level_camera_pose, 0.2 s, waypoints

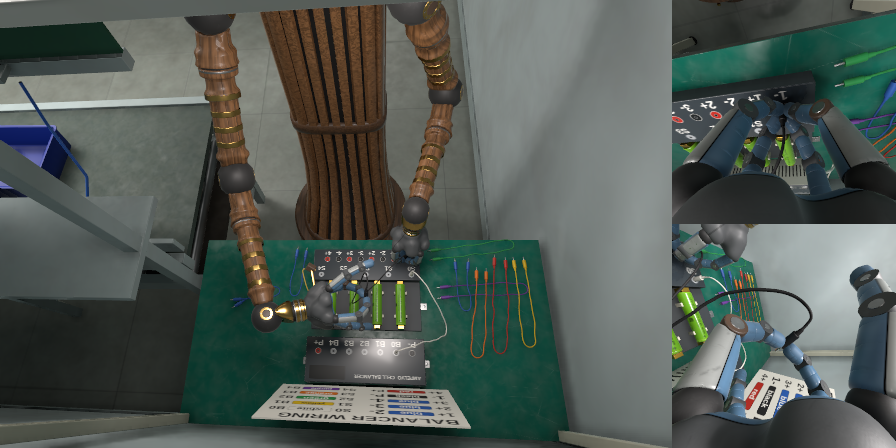R -26 1141 265, 95 22 22, 30 -53 -79, 5, tips 0 -12 161, 116 0 177, 0 12 161, -115 0 177. L 105 1408 466, -6 98 -18, 84 15 53, 5, tips 0 11 177, 13 0 178, 0 -14 178, -12 0 178. Base. Camera 1466, -9 92 39, 99 10 0
R494785316595522522530447421005t500500500i500500500m500500500r500500500 L526852366494598482584515553005t500500500i500500500m500500500r500500500 B500500500

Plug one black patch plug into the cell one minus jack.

R494785316595522522530447421000t500510492m499483486 L526853366494598482584515553000t500493496i488500493m500512494r511499494
